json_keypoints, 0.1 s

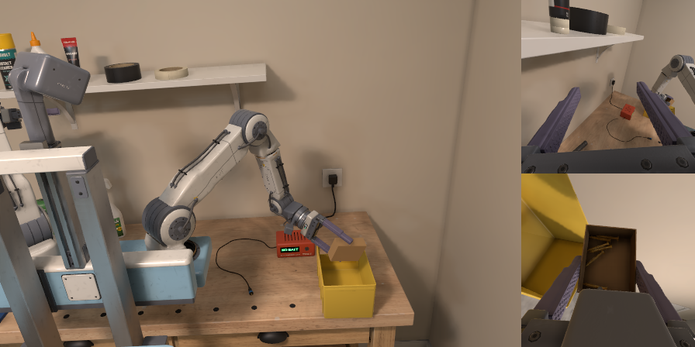R 393 -648 197, -59 -72 -37, -26 -27 93, 70. L 622 214 604, 43 -90 -7, -87 -43 25, 80. Camera -596 -457 894, 91 3 -41, 1 -100 -7
{"right": {"points": [463.9, -561.6, 241.4, 404.9, -635.5, 155.1, 381.7, -659.7, 238.2]}, "left": {"points": [570.9, 321.7, 612.8, 578.6, 192.0, 616.7, 665.5, 235.0, 592.1]}}

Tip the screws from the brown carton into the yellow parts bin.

{"right": {"points": [473.8, -558.7, 225.9, 400.9, -636.8, 155.6, 401.0, -662.9, 240.0]}, "left": {"points": [570.7, 321.9, 612.9, 578.5, 192.1, 616.8, 665.3, 235.1, 592.2]}}
